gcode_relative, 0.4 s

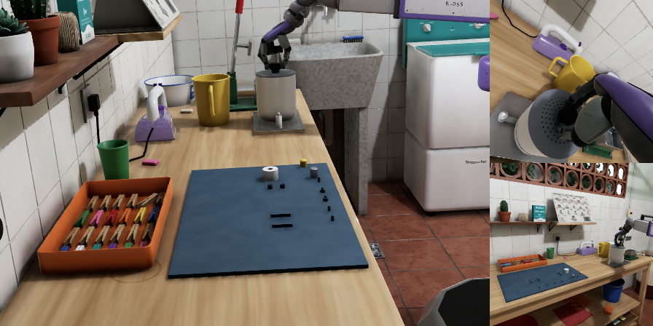R 485 -579 190, -2 1 -100, 71 -70 -2, 33, tips 15 23 122, 24 71 123, 6 71 123, -9 31 77, -17 31 68. Base. Camera 1528 1010 513, -47 -82 -32, -86 51 -6

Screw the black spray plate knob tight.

G91 G1 X0.5 Y0.3 Z0.3 A-0.4 B-0.2 C28.0 S10.9
M100 (thumb) 0.3 4.1 -0.4
M100 (index) 0.0 -10.4 -0.4
M100 (middle) 0.0 -6.1 0.0
M100 (ring) 0.0 0.2 1.1
M100 (little) -0.7 1.0 1.4
